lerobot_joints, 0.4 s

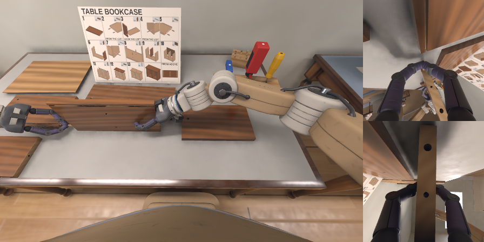R joints 71 7 -81 82 -38 0 -27, 391 158 65, 1 85 -53, -100 1 0, 10, tips 0 -12 145, 0 15 146. L joints 87 80 -99 81 -54 39 -89, 389 446 30, 26 -62 -74, 94 -2 34, 0, tips 0 4 143, 0 -5 145. Torso joints 404. Base. Head 1 55. Camera 103 3 481, 57 0 -82, 1 -100 0
{"right_j1.pos": 70.7, "right_j2.pos": 6.8, "right_j3.pos": -81.3, "right_j4.pos": 82.3, "right_j5.pos": -37.5, "right_j6.pos": 0.1, "right_j7.pos": -27.4, "right_grip.pos": 8, "right_thumb_x.pos": 0.0, "right_thumb_y.pos": -12.4, "right_thumb_z.pos": 145.0, "right_index_x.pos": 0.0, "right_index_y.pos": 14.7, "right_index_z.pos": 146.0, "left_j1.pos": 86.9, "left_j2.pos": 80.0, "left_j3.pos": -99.1, "left_j4.pos": 80.7, "left_j5.pos": -54.2, "left_j6.pos": 39.4, "left_j7.pos": -89.4, "left_grip.pos": 0, "left_thumb_x.pos": 0.0, "left_thumb_y.pos": 3.6, "left_thumb_z.pos": 143.2, "left_index_x.pos": 0.0, "left_index_y.pos": -5.2, "left_index_z.pos": 144.8, "t1.pos": 403.9, "forward.pos": 0.0, "left.pos": 0.0, "turn_left.pos": 0.0, "pan.pos": 0.6, "tilt.pos": 55.4}

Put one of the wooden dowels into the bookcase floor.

{"right_j1.pos": 70.9, "right_j2.pos": 6.7, "right_j3.pos": -81.3, "right_j4.pos": 82.3, "right_j5.pos": -37.7, "right_j6.pos": -0.1, "right_j7.pos": -27.2, "right_grip.pos": 0, "right_thumb_x.pos": 0.0, "right_thumb_y.pos": 24.7, "right_thumb_z.pos": 118.2, "right_index_x.pos": 0.0, "right_index_y.pos": -37.3, "right_index_z.pos": 102.0, "left_j1.pos": 87.5, "left_j2.pos": 79.1, "left_j3.pos": -99.9, "left_j4.pos": 76.5, "left_j5.pos": -56.3, "left_j6.pos": 41.5, "left_j7.pos": -92.9, "left_grip.pos": 0, "left_thumb_x.pos": 0.0, "left_thumb_y.pos": -10.2, "left_thumb_z.pos": 136.3, "left_index_x.pos": 0.0, "left_index_y.pos": 17.5, "left_index_z.pos": 131.0, "t1.pos": 404.0, "forward.pos": 0.0, "left.pos": 0.0, "turn_left.pos": 0.0, "pan.pos": 0.6, "tilt.pos": 55.4}
